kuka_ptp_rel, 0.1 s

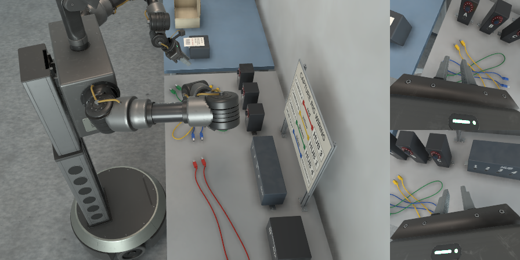R joints 105 31 -124 133 -61 -47 -2, 511 -209 976, 62 8 -78, 14 -99 0, 28. L joints 96 34 -111 133 -73 -47 -2, 512 207 977, 62 -9 -78, -14 -99 0, 28. Torso joints 775. Base. Camera 68 -1086 2139, 22 59 -78, 94 -35 0

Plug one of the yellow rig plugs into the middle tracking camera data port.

R: PTP_REL {A1 -0.03, A2 0.09, A3 0.02, A4 -0.04, A5 0.08, A6 0.01, A7 -0.16}
L: PTP_REL {A1 -0.14, A2 -0.94, A3 -0.20, A4 -1.19, A5 -0.38, A6 0.43, A7 1.73}
SET_base({forward 0.0, left 0.0, turn_left 0.05})
